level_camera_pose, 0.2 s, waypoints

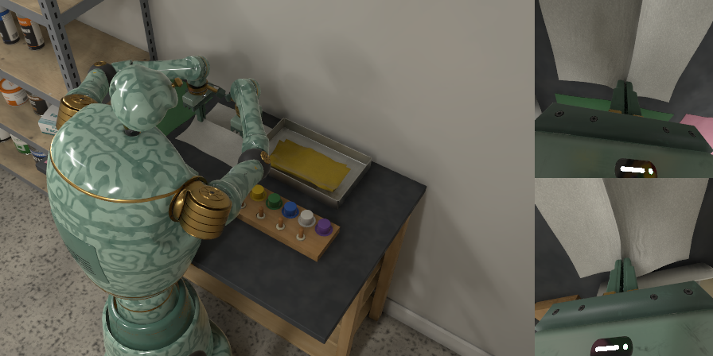R -66 1379 1395, 0 100 -1, 58 0 81, 3. L -227 1380 1508, 1 100 -1, -58 0 -81, 2. Base. Camera 1413, 0 75 66, 100 0 0
R483845599500600499558500581003 L443845627501600499442500419002 B500500500

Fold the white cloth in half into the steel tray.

R483842599501600500558499582005 L443843627501600500441501419000
